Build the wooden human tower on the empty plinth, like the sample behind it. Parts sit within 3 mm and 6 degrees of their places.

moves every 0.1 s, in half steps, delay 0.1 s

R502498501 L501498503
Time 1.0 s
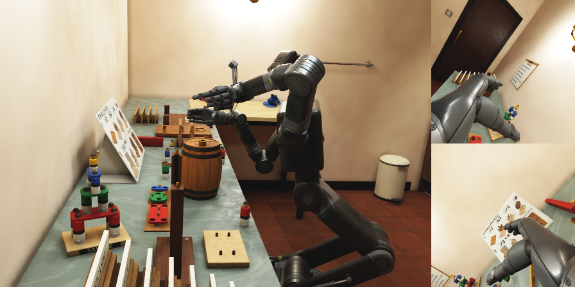C517 R487602688459491409409493542096t515488623i521606624m504606625r487607622l472604602e570672744 L490561569409517461464521591096t515512623i521394624m504394625r487393622l472396602e567538553

R502494501 L502494501
R502486501e502490492 L504484500e507484504
R504474502e506478487 L504474500e511464510
R504462502499500502500e511464487 L506464501499500502500e510450512
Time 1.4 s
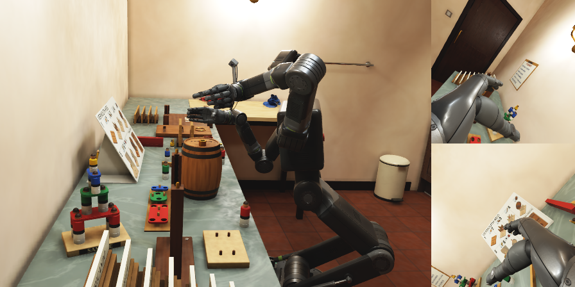C517 R487600688459491409409493541096t515488623i521606624m504606625r487607622l472604602e570671743 L490559569410517461464520591096t515512623i521394624m504394625r487393622l472396602e568537553

R504456502e510458489 L505458503e508446511
R502448501e503452488 L504448502e513444511
R501448503e503450490 L501448503e513444511
R501452503e504452493 L499450502e509446509
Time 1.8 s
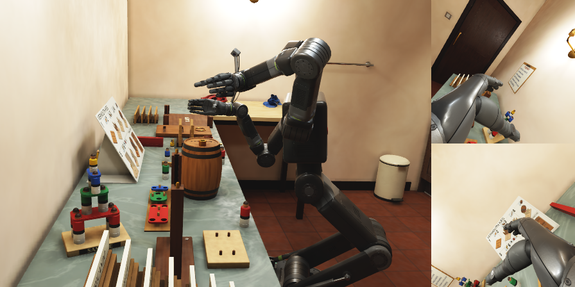C517 R488589688459491409409492541096t515488623i521606624m504606625r487607622l472604602e571662740 L491549569409516461464520591096t515512623i521394624m504394625r487393622l472396602e571526556

R499460502e510456494 L499458502e503450508
R499462502e512456495 L499460502e501450507
R500460500e509454495 L499458502e503450508
R499458502e507454495 L499456502e504450506
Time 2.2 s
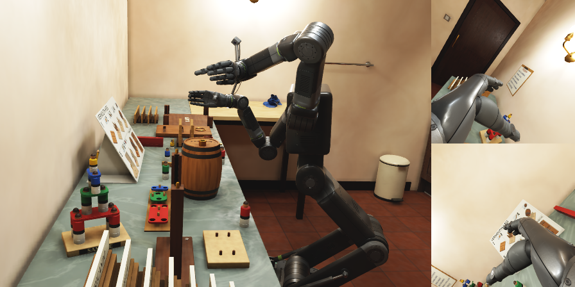C517 R488580688459491409409492542096t515488623i521606624m504606625r487607622l472604602e573652739 L491540569409516461464520591096t515512623i521394624m504394625r487393622l472396602e572514557

R499458502e507456495 L499458502e504452506
R499460502e508456497 L499460502e501452507
R499460502e506456496 L498458504e501452507
R499464502e507458495 L498460504e499454506
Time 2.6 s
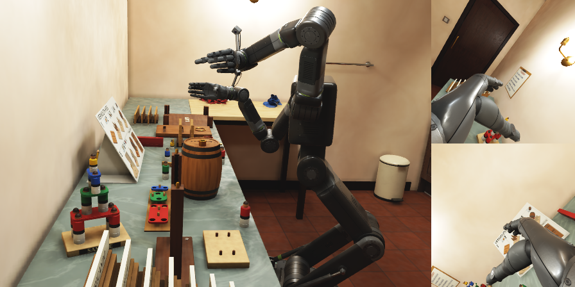C517 R488571688459491409409492541096t515488623i521606624m504606625r487607622l472604602e574642738 L491531569409516461464521591096t515512623i521394624m504394625r487393622l472396602e572503559

R499462502e506458496 L498460504e502454505
R499460502e504458495 L499460502e502454505
R499460502e504458495 L499460502e500454504
R499460502e504458495 L498460504e500454504
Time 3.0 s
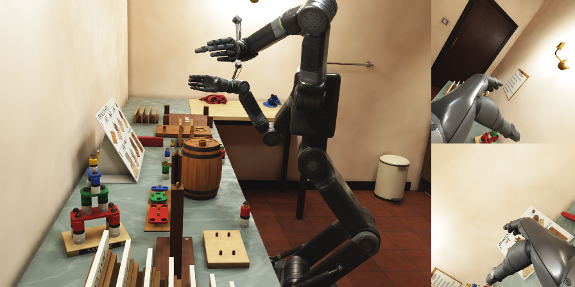C517 R488563688459491409409492542096t515488623i521606624m504606625r487607622l472604602e575633737 L491522569409516461464521591096t515512623i521394624m504394625r487393622l472396602e573493560

R499460502e504458495 L498458504e500456504
R498462504e503460495 L498460504e499458502
R498462504e503460495 L499460502501500498500e500460500
R499462502e503460495 L499462502e498458499
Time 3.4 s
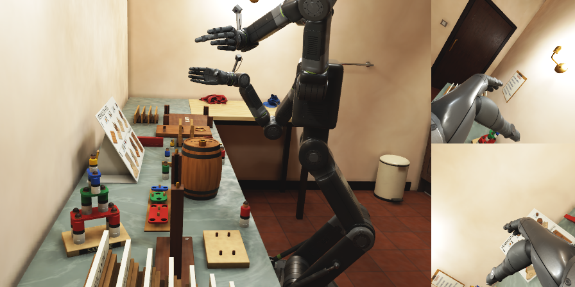C517 R487554688459491409409493541096t515488623i521606624m504606625r487607622l472604602e576624736 L491514569409516461464521591096t515512623i521394624m504394625r487393622l472396602e572484561

R499468502e509462495 L499468502e493458501
R499480502501500498500e509474495 L499478502e493470501
R501490503e503488495 Le496486500
hold
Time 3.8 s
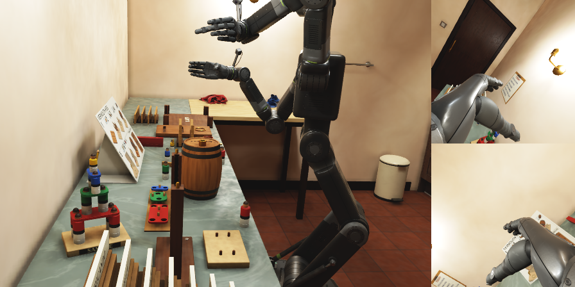C517 R487549688459491409409493541096t515488623i521606624m504606625r487607622l472604602e577616735 L490508569410517461464520591096t515512623i521394624m504394625r487393622l472396602e571476561

L501496503
hold
hold
hold
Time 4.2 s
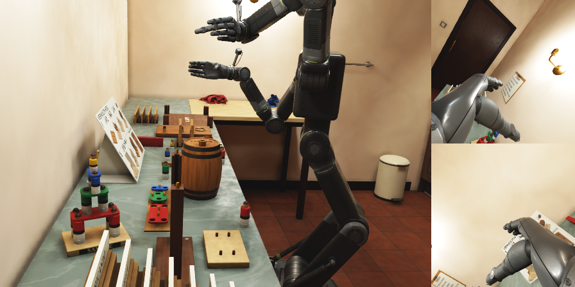C517 R487549688459491409409493541096t515488623i521606624m504606625r487607622l472604602e577616735 L490508569410517461464520591096t515512623i521394624m504394625r487393622l472396602e571475561

hold
Li501500500r500513502l500503502
Li502500500m501500500r501546492l502524507
Li502500500m502500500r502560468l506556494
Lr502547450l507559464
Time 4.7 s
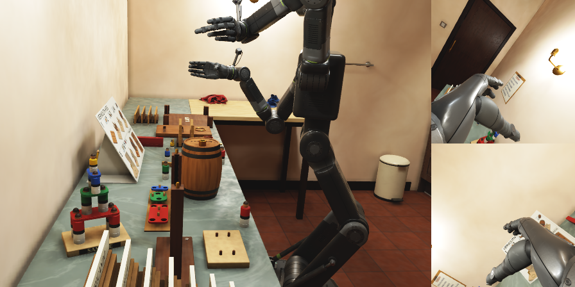C517 R487549688459491409409493541096t515488623i521606624m504606625r487607622l472604602e577616735 L490508569410517461464520591096t515512623i523395624m505394625r488428619l473414609e571475561

Lr502518457l504535454
Lr501503478l501506469
Ll500499487
Lr500500498
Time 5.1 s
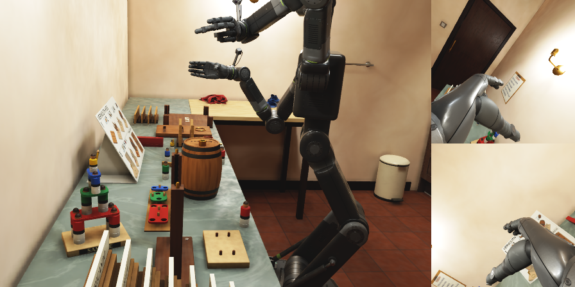C517 R487549688459491409409493541096t515488623i521606624m504606625r487607622l472604602e577616735 L490508569410517461464520591096t515512623i523394624m506394625r490460568l478461563e571475561

L500500500r500500498l500500498
L501506498504500497500l500500499
L499516493510500494500
L499526488517500493500e507508486
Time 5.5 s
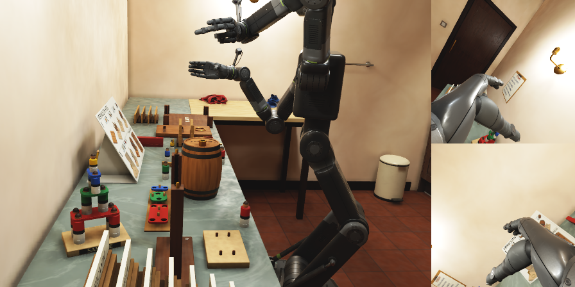C517 R487549688459491409409493541096t515488623i521606624m504606625r487607622l472604602e577616735 L490509569410519461465519592096t515512623i523394624m506394625r490460566l478461560e571476561

L499538484523500489500e509510482
L500550482529500485500e510514476
L499564484537500483500e509520469
L501574489545500480500e511526463
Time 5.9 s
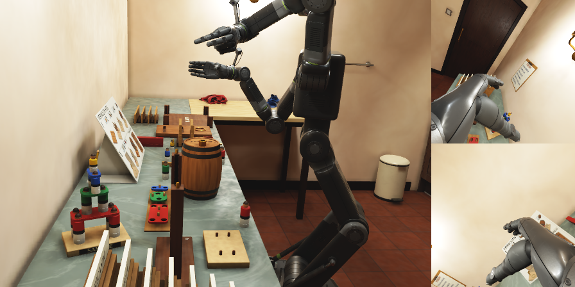C517 R487549688459491409409493541096t515488623i521606624m504606625r487607622l472604602e577616735 L490520565412534466466504594096t515512623i523394624m506394625r490460566l478461560e573478557

R499498502 L504582497554502480500e511532459
L505586512561504481500e513536455
L506590528569504482500e512542452
L508588544575504483500e510548452
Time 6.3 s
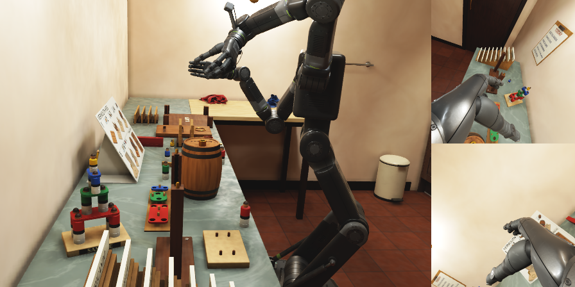C517 R487549688459491409409493541096t515488623i521606624m504606625r487607622l472604602e577616735 L491540567418557488466470589096t515512623i523394624m506394625r490460566l478461560e575485548

L508578562581506484500e509554451
L504566582589506486500e507560450
L501546598597504489500e502568450
L497522610602500492500e499574453
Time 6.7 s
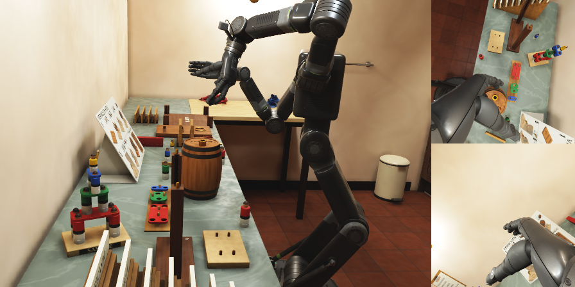C517 R487549688459491409409493541096t515488623i521606624m504606625r487607622l472604602e577616735 L492556583425560529462426555096t515512623i523394624m506394625r490460566l478461560e577496538

L492494612605498494500e497580456
L484466606607494495500e491586460
L476440595611488496500e486590464
L464422578612482495500e478592472
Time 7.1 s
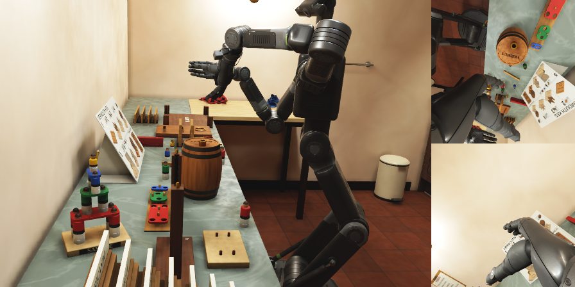C517 R487548688459491409409493541096t515488623i521606624m504606625r487607622l472604602e577616735 L490551607425525561458411484096t515512623i523394624m506394625r490460566l478461560e575512528

L453414555610478489500e470594479
L443414530608474484500e467594486
L432420507604470478500e461594494
L422442491598468468500e454590504
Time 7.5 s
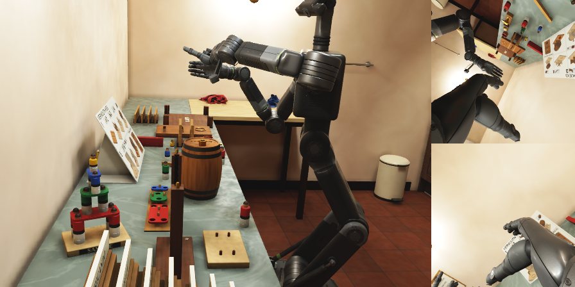C517 R487549688459492409409493541096t515488623i521606624m504606625r487607622l472604602e577616735 L478532616414485549461457418096t515512623i523394624m506394625r490460566l478461560e570532524

L417468484593468461500e446586509
L415500483584468452500
L417530493575470443500
L427556509565476436500e436572535
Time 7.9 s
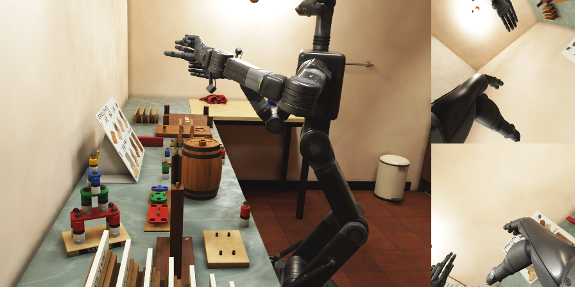C517 R487549688459492409409493541096t515488623i521606624m504606625r487607622l472604602e578616735 L460529610402494517482528406096t515512623i523394624m506394625r490460566l478461560e559549526

L441578529554482431500
L457598550543486425500e435556546
L478598563532490426500e439544548
L496594567518494431500e443532548
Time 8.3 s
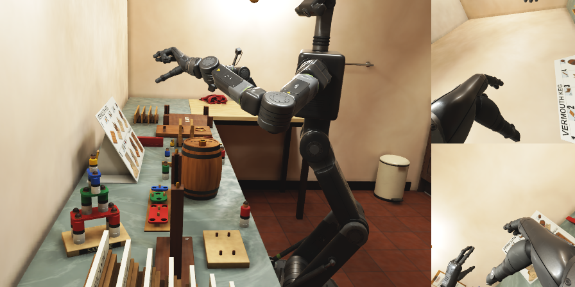C517 R487549688459491409409493541096t515488623i521606624m504606625r487607622l472604602e577616735 L448549617410542510519561423096t515512623i523394624m506394625r490460566l478461560e545563534

L509576560506496438500e450520542
L515554543499494448500
L519538525492492458500
L519526511488492465500
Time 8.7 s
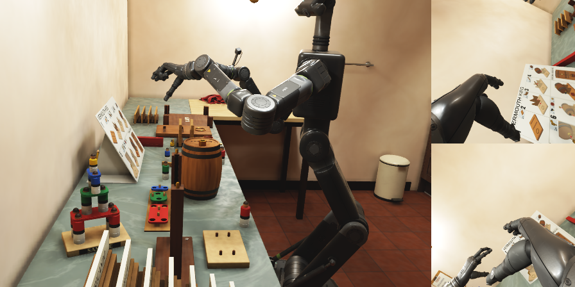C517 R487549688459491409409493541096t515488623i521606624m504606625r487607622l472604602e577616735 L451566628435576509547549427096t515512623i523394624m506394625r490460566l478461560e534568544

L519514503487492471500
L519508498485492475500e476494522
L520506496486492478500
L521502499487492480500
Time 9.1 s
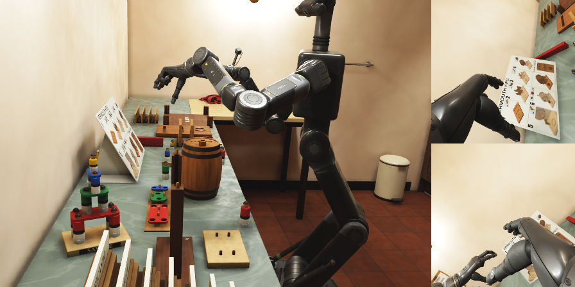C517 R487549688459491409409493541096t515488623i521606624m504606625r487607622l472604602e577616735 L455570628453588497560530426096t515512623i523394624m506394625r490460566l478461560e528566549

L519500498488494483500
R504498502 L519500498489496486500
L515498496490496488500
L514498498492496489500
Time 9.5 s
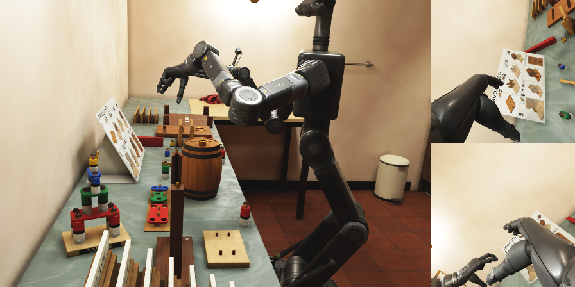C517 R487549688459491409409493541096t515488623i521606624m504606625r487607622l472604602e577616735 L459571627464592488566516427096t515512623i523394624m506394625r490460566l478461560e525564552

L512498499495498493500
L509496500
L506496501498500499500
hold
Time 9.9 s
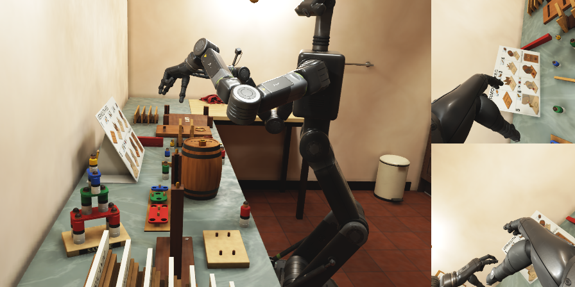C517 R487549688459491409409493541096t515488623i521606624m504606625r487607622l472604602e577616735 L461571626468593484568511427096t515512623i523394624m506394625r490460566l478461560e523563553

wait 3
L504496502
L505494503
hold
hold
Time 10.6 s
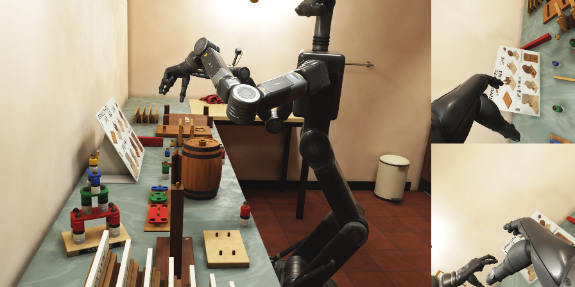C517 R487549688459491409409493541096t515488623i521606624m504606625r487607622l472604602e577616735 L461571626468593484568511427096t515512623i523394624m506394625r490460566l478461560e523562553

hold
L513518506500492500500t500495501i500508501m500505500
L525542512498482499500t500490501i500514501m500511500
L534562517497474501500t500489501i500514500m500512500
L542574518497470501500t500487500i501511500m500512500
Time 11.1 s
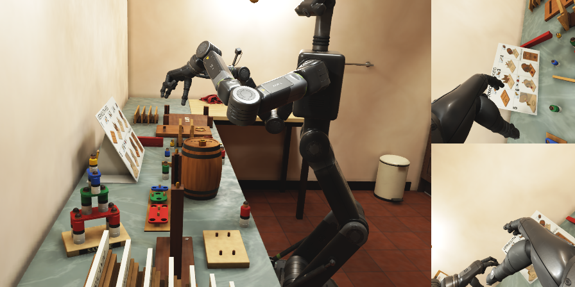C517 R487549688459492409409493541096t515488623i521606624m504606625r487607622l472604602e577616735 L463575627470594482572510432090t515507624i523403626m506400625r490460566l478461560e523564554

L552582517500470500500t500488500i501512500m500512500
L556584512503470499500t500488500i500512500m500512500
L552590508504474497500t500488500i500505500m500512500
L541594507502478496500t500496500i500504500m500505500
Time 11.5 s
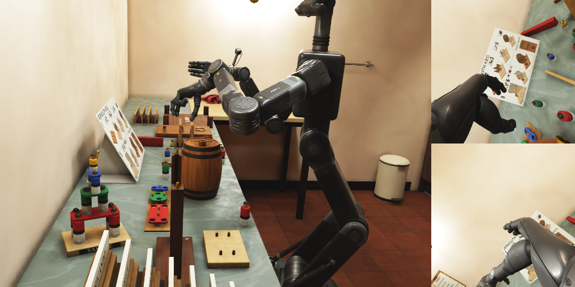C517 R487549688459491409409493541096t515488623i521606624m504606625r487607622l472604602e577616735 L474593630474594476586510450059t515491624i524420625m506416625r490460566l478461560e525573556

L529600505500484496500t500497500m500504500
L518598504501490498500t500501500i500501500m500501500
L512588503t500491499i499504499m500505499r500500499l501500499
L506574501500498500500t500498500i500501500m501501500r499500500l501500500
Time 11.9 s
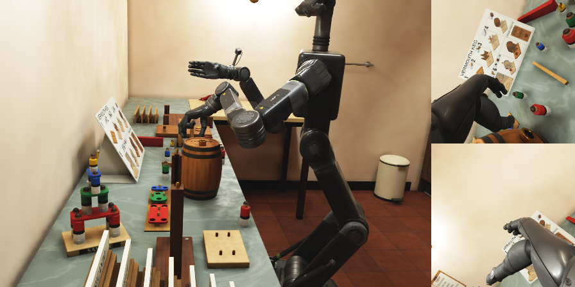C517 R487549688459491409409493541096t515488623i521606624m504606625r487607622l472604602e577616735 L480615631480594474592509461048t515486624i524423625m506423625r490460566l478461560e530584558

L504556502t500493499i500503500m500504499r500500499
L502538501t500502500i500499500m500499500r500500501
L502520501
hold
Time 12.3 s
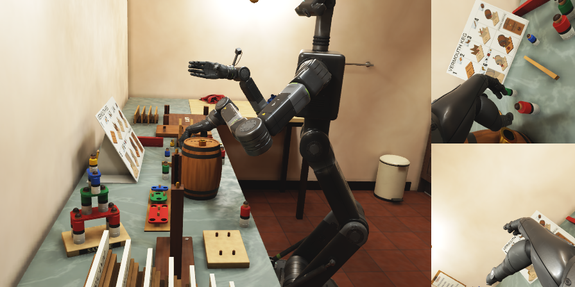C517 R487549688459491409409493541096t515488623i521606624m504606625r487607622l472604602e577616735 L481628631480594474592509462039t515480624i524426625m506426625r490460566l479461560e534589558

hold
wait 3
L500496500
hold
hold
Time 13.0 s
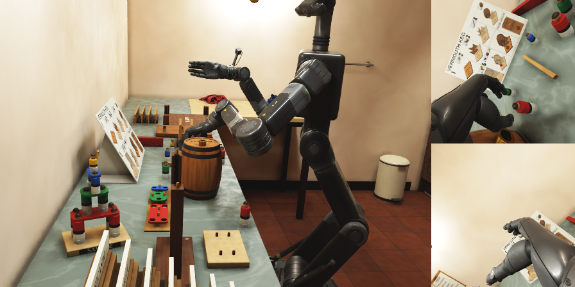C517 R487549688459491409409493541096t515488623i521606624m504606625r487607622l472604602e577616735 L481629631480594474592509462044t515483624i523424625m506424625r490460567l479461560e534589558

hold
L504518502
L507538504
L507546504
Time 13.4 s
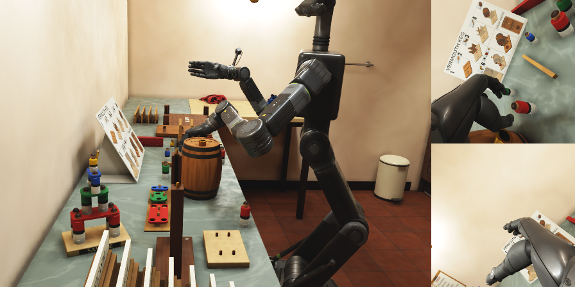C517 R487549688459491409409493541096t515488623i521606624m504606625r487607622l472604602e577616735 L481631631480594474592509462044t515483624i523424625m506424625r490460567l479461560e535590558

L505540503e507510504
L502534501e504506502
L502528501
L503518499
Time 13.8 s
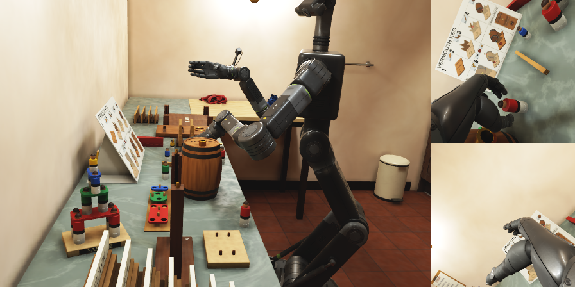C517 R487549688459491409409493541096t515488623i521606624m504606625r487607622l472604602e577616735 L481640631480594474592509462044t515483624i523424625m506424625r490460567l479461560e536593559

hold
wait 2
Lt500495500i500504500m500504500
hold
Li500504500m500504500
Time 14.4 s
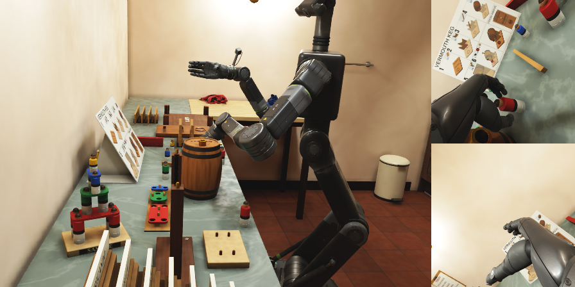C517 R487549688459491409409493541096t515488623i521606624m504606625r487607622l472604602e577616735 L482642631480594474592509462042t515482624i523425625m506425625r490460567l479461560e537593559

Lt500496500i500503500m500504500
Li500503500m500504500
Lt500497500i500504500m500504500
Lt500497500m500504500
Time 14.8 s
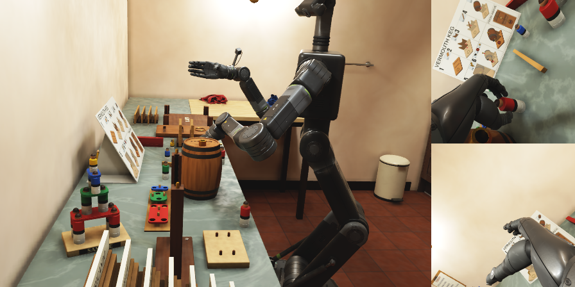C517 R487549688459491409409493541096t515488623i521606624m504606625r487607622l472604602e577616735 L482642631480594474592509462031t515476624i523430625m506431625r490460567l479461560e537593559

Lt500497500i500503500m500504500
Lt500501500i500503500m500499500
Li500504500m500499500
Lt500498500i500499500m500501500r500500499
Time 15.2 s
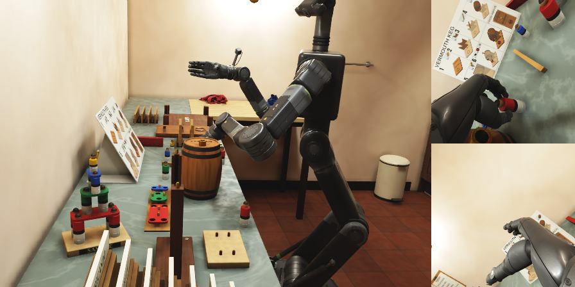C517 R487549688459491409409493541096t515488623i521606624m504606625r487607622l472604602e577616735 L482642631480594474592509462027t515475624i523434625m506433625r490460567l479461560e537593559

Lt500491499i500500499m500504499r500500498l500499498
Lm500504499r500500497l500500497
Lt500494499i500502500r500500497
Lt500494499i499503500m500504499r500500497l501500497
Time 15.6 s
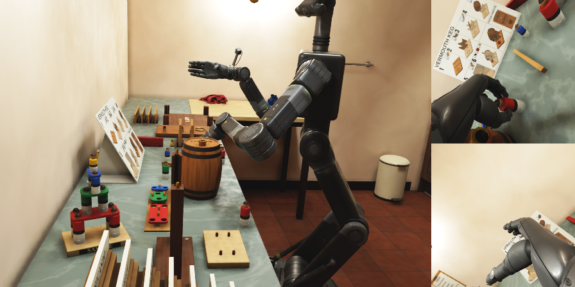C517 R487549688459491409409493541096t515488623i521606624m504606625r487607622l472604602e577616735 L482642631480594474592509462025t515473624i524433625m506433625r490460565l479461558e537593559

Lt501493498i499504499m500505498r500500497
Lr500500497l501499498
Lt501491498i500505499m500506498r500500497l500500498
Ll500500498
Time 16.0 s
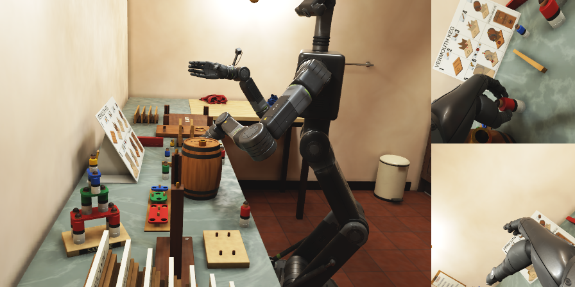C517 R487549688459491409409493541096t515488623i521606624m504606625r487607622l472604602e577616735 L482642631480594474592509462024t515473624i523434625m506434625r490460561l479460555e537593559

L501490503t500490498r500499497l500500498
L501476503l500499498
L500458504500502500500
L496446509498508499500t501489498r500499499l500499499
